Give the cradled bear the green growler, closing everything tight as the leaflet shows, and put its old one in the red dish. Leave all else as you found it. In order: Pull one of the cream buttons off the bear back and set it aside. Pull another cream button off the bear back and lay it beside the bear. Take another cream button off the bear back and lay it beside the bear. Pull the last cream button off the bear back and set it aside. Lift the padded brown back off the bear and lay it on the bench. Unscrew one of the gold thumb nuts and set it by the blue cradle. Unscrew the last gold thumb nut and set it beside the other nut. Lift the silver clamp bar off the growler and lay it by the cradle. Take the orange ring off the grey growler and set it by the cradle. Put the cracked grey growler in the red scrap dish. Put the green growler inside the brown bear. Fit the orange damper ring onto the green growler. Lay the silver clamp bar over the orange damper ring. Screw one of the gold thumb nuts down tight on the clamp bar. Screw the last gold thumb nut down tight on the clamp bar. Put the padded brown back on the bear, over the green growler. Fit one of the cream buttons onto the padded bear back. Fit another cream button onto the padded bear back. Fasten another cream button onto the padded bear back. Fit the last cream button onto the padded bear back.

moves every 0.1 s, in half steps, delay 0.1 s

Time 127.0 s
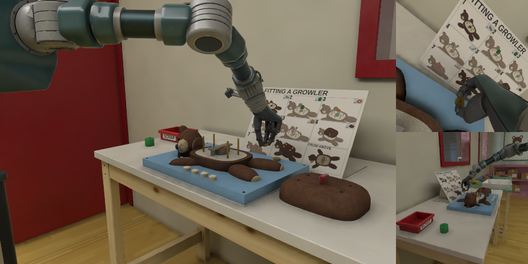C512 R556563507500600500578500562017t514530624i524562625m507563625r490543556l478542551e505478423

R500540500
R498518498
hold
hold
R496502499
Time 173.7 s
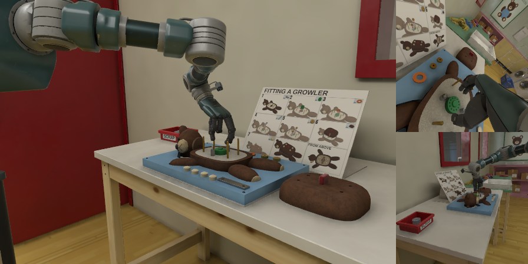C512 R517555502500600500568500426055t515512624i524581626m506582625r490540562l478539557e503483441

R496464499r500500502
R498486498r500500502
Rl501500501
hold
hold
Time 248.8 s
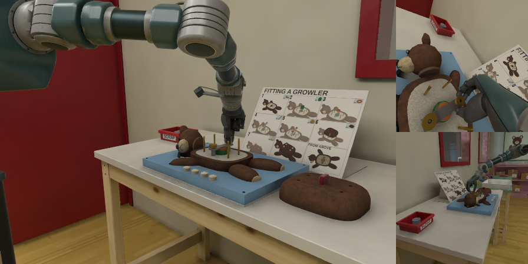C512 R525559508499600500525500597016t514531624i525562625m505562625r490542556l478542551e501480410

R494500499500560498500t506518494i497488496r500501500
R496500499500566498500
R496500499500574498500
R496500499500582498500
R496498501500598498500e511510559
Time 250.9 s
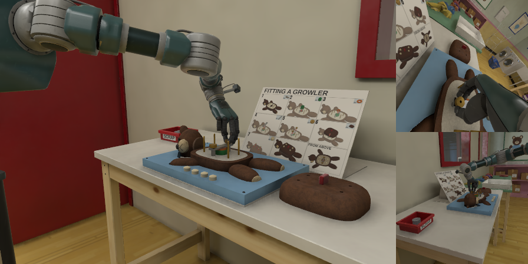C512 R525559508500600500542500409020t514528624i524562625m505563625r490543556l478542551e500491452

R498498498500470500500t501499500i500503500m500502500
R498498498500448502500t501495500i500508500m500506500r500499502l500499501
R498500498500416502500t501493500i500508500m500506500r500497503l500499504
R496500499500392502500t500495500m501505500r500498506l500499503e515472426
R493500497500382500500t500499500r500500505l501499505
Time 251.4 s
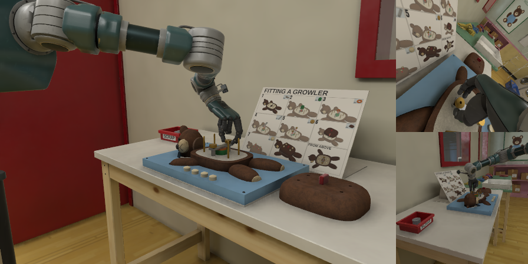C512 R525559508500600500580500440033t515521624i524570625m505570625r490541558l478541553e502489444

R494498499500380502500i500501500r500500503
R494500499500378502500r500500502l500500503
R496500499502380502500r500500502l500500502e495474401
R496500499502388502500r500500502
R496498501502396502500r500500502
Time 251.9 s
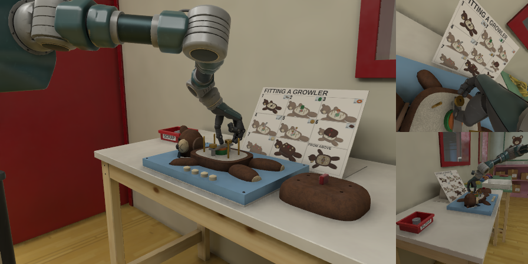C512 R525559508500600500591500542035t515521624i524571625m506571625r490541564l478540558e503482420

R496500499502410502500l501500501e493482459
R498500498502428502500r500499501
R500500500502442502500l500499501
R500500500500444502500l500499501
R500500498500444502500
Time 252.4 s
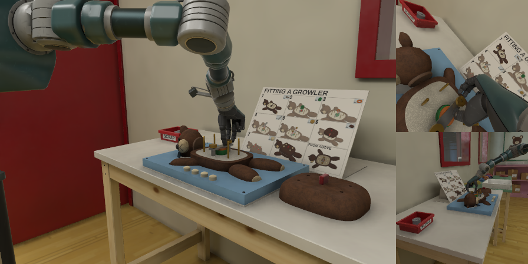C512 R525559508500600500542500591034t516522624i524571625m506571625r490540566l479539559e501478410

R500500498502446502500t499500500
R498498498502446502500
R498496500500444500500
R496496501500440500500
R496498501500430502500
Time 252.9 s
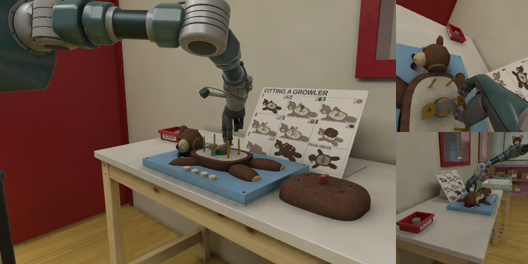C512 R525559508500600499493501600034t515522624i524571625m506571625r490540566l479539560e502479412

R496498501502418502500
R498498500502406502500
R498498500500392500500
R498498500500382500500
R498496500500378502500
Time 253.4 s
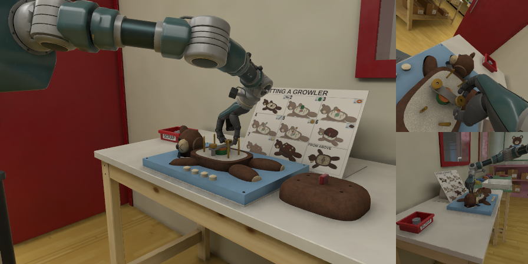C512 R525559508500600500422500562034t515522624i524571625m506571625r490540566l479539560e503485428

R500496500498378502500e475512647
R500496498498378500500
R500494498498378498500
R497496496498378498500
R498496498498396498500e480490556
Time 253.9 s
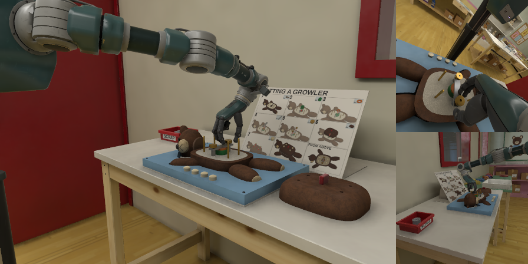C512 R525559508499600500409500459034t515522624i524572625m506571625r490540566l479539560e498488459

R497498496498442498500
R499498496498480498500
hold
hold
Rt500504500i500495500m500497500
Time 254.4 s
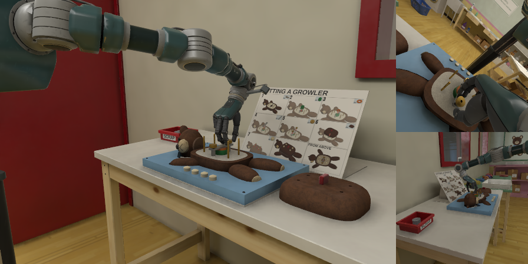C512 R525559508500600499430499429034t515522624i524572625m506571625r490540566l479539560e496487465

Rm500496500
Rt500504500i500495500
Rt500504500i500495500m500496500
Rt500504500i500495500m500496500
Rt500504500i500495500m500496500
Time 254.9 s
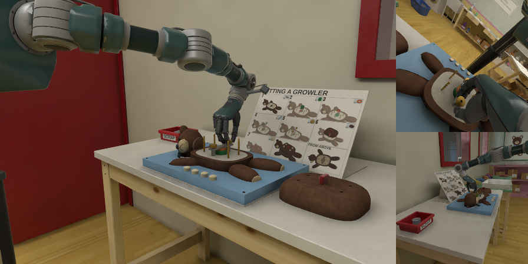C512 R525559508500600499430499429023t515527624i524565626m506566625r490540566l479539560e496487466

Rt500504500m500501500
Rt500502499m500499499
Rt501509497i499495498m500495498r500501498l500501498
Rt501513496i499492497m500492498r500500497l501500497
R496498499500510500500r500500497l501500497
R498496498502536500500r500500497l501501497
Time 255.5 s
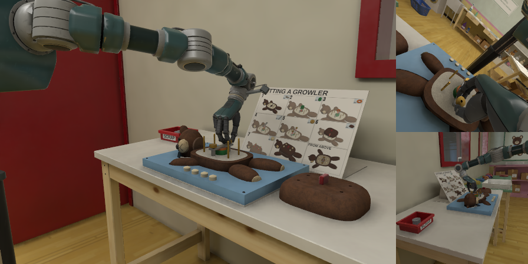C512 R525559508500600499430499429017t516531624i524562625m506565625r490540563l479539558e496487466

R498498498502566498500i498493498r500500497l501500497
R498498498501596496500t501512497m499493497r500500497l500500498
R496498499500614498500t502514496i498492497m499491496r500500497l500500498e524502427
R496498501502620498500t502515495i498490497m499490496l500500498
R496500501502622498500t502516495r500501498l500501498
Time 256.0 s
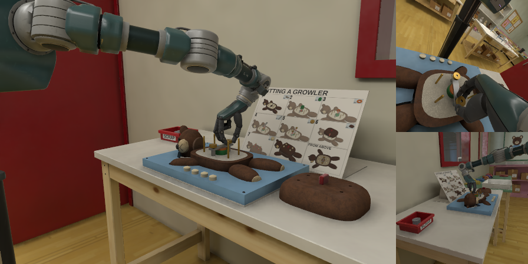C512 R525559507500600499400500496016t515532624i524562625m506565625r491540559l479540554e499488456

R496500501502624498500m500490496e519488369
R496498503502624498500r499501498l500501499
R498500502502622498500
R498500502502612498500e495472403
R498500500504592497500r500502499l500501499
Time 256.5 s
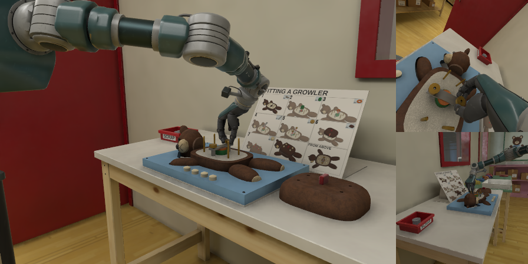C512 R525559508499600498450501587016t516532624i524561625m506564624r490541557l479541552e503485424

R500500500502574498500
R500500500500566498500e494480467
R500500498500562498500
R500502498502558498500
R500502498502556498500e498488488
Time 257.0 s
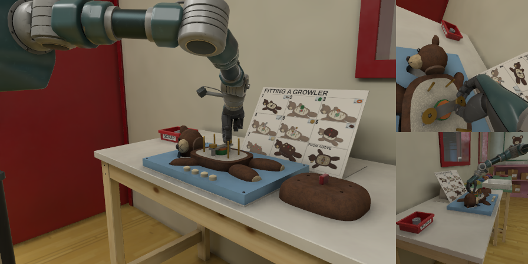C512 R525559508499600499512501599016t516531624i524561625m506564624r490543556l478542551e502479412

R500500498500556498500
R500500498500556498500
R499500496499562496500
R501500496499570496500t500517494m499492497e505502517
R502500498500576498500
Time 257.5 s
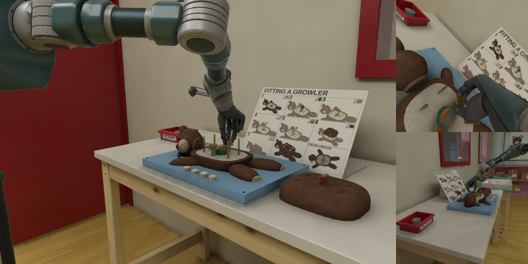C512 R524559508499600501560500580016t516531624i524561625m506564624r490543556l478542551e501478411

R501500496498588498500
R503500495498606498500
R503500495497618496500
R501498496497622496500e504518603
R501498496498624498500
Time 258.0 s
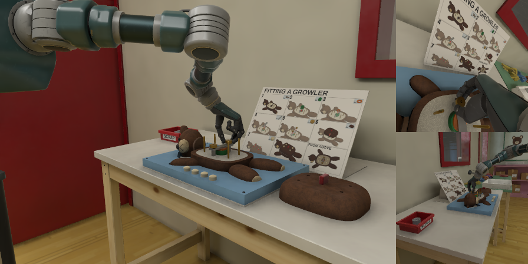C512 R525559508499600502600500503016t516531624i524560625m506563624r490543556l478542551e504481425

R501498496498624498500
R499498496498622498500e485528596
R497496496498620498500
R495496497498590498500
R495496497498544500500
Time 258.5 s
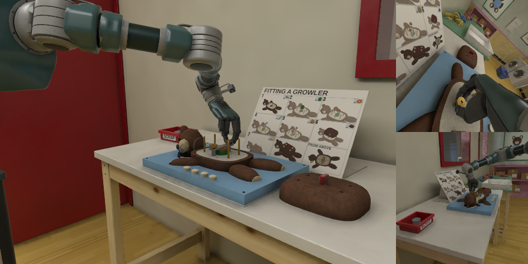C512 R525559508501600501549500413016t514530624i523560625m506563624r490543556l478542551e501487449

hold
hold
hold
R496498499500496500500t501512496i499496498m500495498
R496496499500494500500t500503500i500499500m500499500
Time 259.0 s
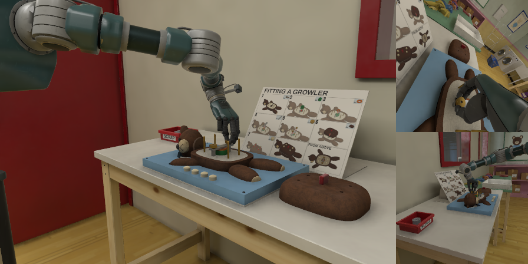C512 R525559508500600500539500408016t514530624i523560625m506563625r490543556l478542551e500489452

R496496499500490500500t500499500i500501500m500501500
R496498499500484500500t500499500i500501500m500501500
R496498501500470502500t500499500i500502500m500502500
R496498501500450502500t499498500i500502500m500503500e509482472
R496500499502420502500t499494500i500509500m500507500r500499502l500499501
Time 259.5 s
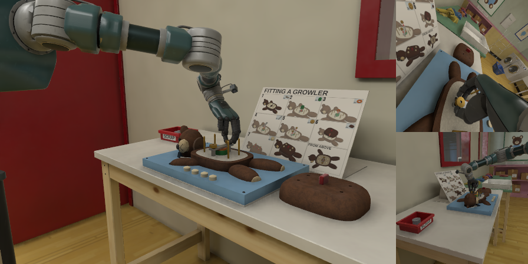C512 R525559508500600500554500416022t515527624i524563625m506565625r490543556l478542551e501488450

R496500499502394502500t499493500i500509500m500505500r500497503l501497503
R496498499500382502500t500496500i500506500r500498506l500499504e512474410
R496498499500378500500t501499500i500502500m501501500r500499504l500499503
R494500501502378502500r500500503l500501504
R494500501502380502500r500500502
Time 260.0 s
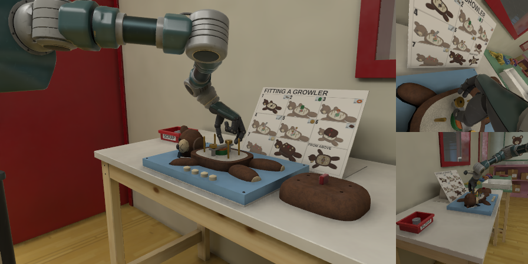C512 R525559508500600500600500499035t515521624i524571625m506571625r490540561l478540555e504482432

R496498501502388502500r500500502l500500503e491480416
R496498499502398502500r500500502
R498500498502412502500r500500502e492482457
R500500498502428502500r500500502l501500501
R500500500502440502500t499500500r500500502
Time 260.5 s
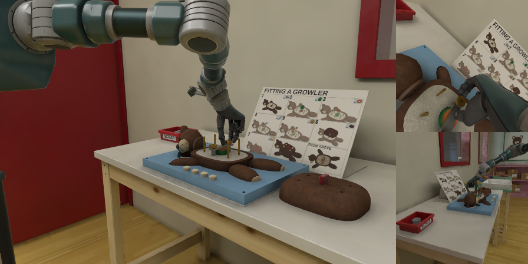C512 R525559508499600499562501579034t516522624i524571625m507571625r490540565l478540559e502477413

R498500500502446502500l501499501
R498500498502448502500
R500500498502448500500t498500500
R500500500502448500500
R500500500500448502500
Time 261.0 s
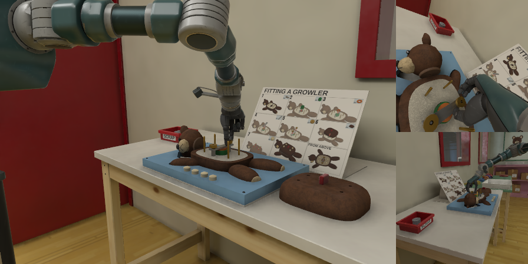C512 R525559508500600500518500598034t516522624i524571625m507571625r490540566l479539560e502476411

R498498502500446502500e500524514
R496496501502438500500t501500500
R496496499502426500500
R498496500502414502500
R500498502500400502500
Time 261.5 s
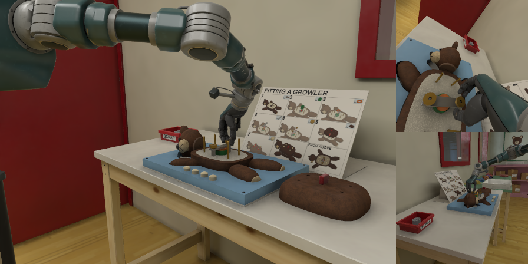C512 R525559508500600500462500592034t515522624i524571625m507571625r490540566l479539560e502481416

R500498500500388500500
R498498500500380500500e495522629
R498498498500378500500
R500494500498378500500
R500496498498378500500
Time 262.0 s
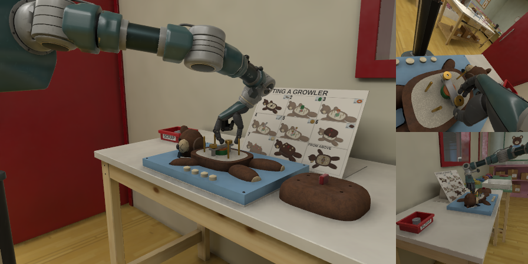C512 R525560508500600501401500515034t515522624i524571625m507571625r490540566l479539560e502488444

R500496498498378498500e467498610
R497496496498380498500
R499496496498414498500
R499498496498460498500
hold
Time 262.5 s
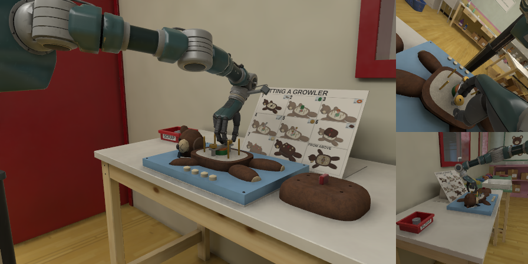C512 R525559508499600501429500430034t515522624i524571625m507571625r490540566l479539560e496487464

hold
R496498499498500498500t500501500i500499500
Rt500504500i500495500m500496500
hold
Rt500504500i500495500m500496500
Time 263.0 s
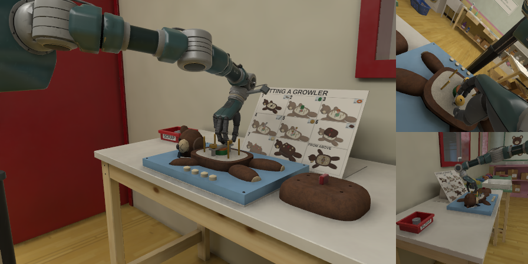C512 R525559508500600499430500429029t515524624i524569625m507569625r490540566l479539560e496487465

Rt500504500i500495500m500496500
Ri500499500m500495500
Rt500504500m500501500
Rt500504500i500501500
hold
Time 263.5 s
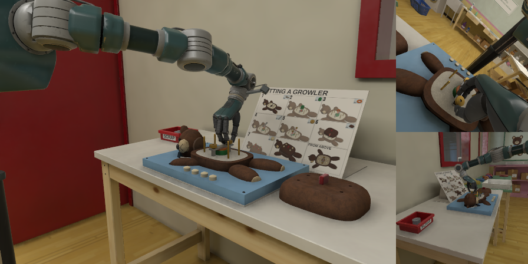C512 R525559508500600499430500429022t515530624i524566626m507567625r490540566l479539560e496487465

Rt500501500
Rt500504499i499495499m500496499r500500499l500500499
Rt501512496i499491498m499493498r500500497l500500498
Rt502519493i498488496m499490496l501500497
R497498496500520500500m500491497r500500497
R497498494500548498500r500500497l501500497
R497498494500578498500r500500497e508506478
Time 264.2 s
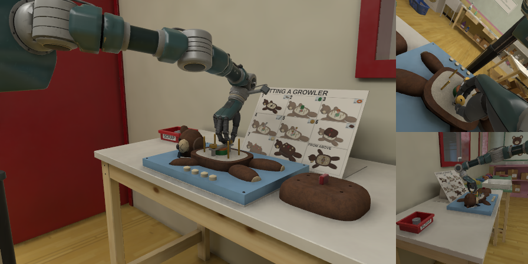C512 R525559508500600499426500432017t515533624i524565625m506566624r490540563l479539557e496487465

R497498494502604498500r500500497l500500498
R495498497502618498500t502518494r500500497l500500498
R495498497502622498500
R496498499500622498500r500501498l500501498e520490374
R494498499500624498500
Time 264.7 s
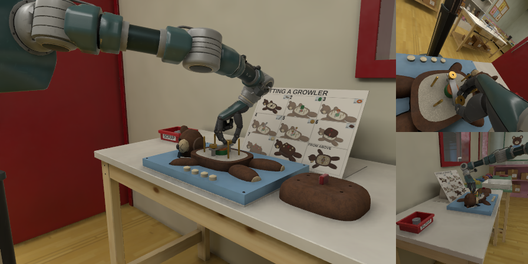C512 R525559507500600499401501516017t515533624i524564625m506565625r491540559l479539554e502488447

R494500499502622498500
R494500501502620498500i499490498r499501499l500501499e496474387
R494500501502604500500
R494500501504582499500e494472444
R496500501502568498500r500501499l500501499
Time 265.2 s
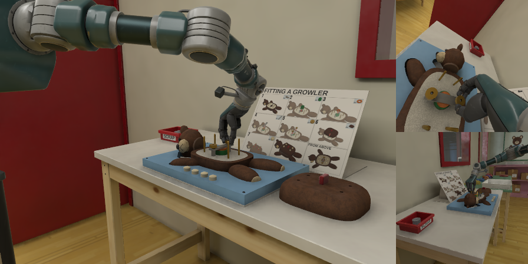C512 R525559507499600499465501594017t515532624i524564625m507565624r490541557l479541552e503482417

R496500501500564498500
R496502501500560498500
R496502501500558498500
R498500500500556500500
R498500500500554500500e497508492
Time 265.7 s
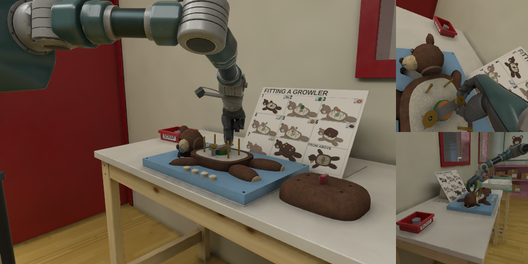C512 R525559507499600500521500598017t515532624i525563625m507565624r490542556l478542551e501477410

R498500500500558498500t504519493i498492497r500501499e497520496
R500500500497568496500e499528504
R500498500497578496500e500534514
R502498500499586496500
R502498500499602496500
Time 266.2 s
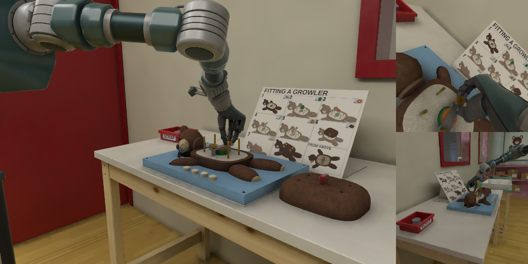C512 R525559507499600500571501571017t516532624i524563625m507564624r490543555l478542551e501482410

R502496500499602496500
R502496500500564498500
R502496500498524498500
hold
hold
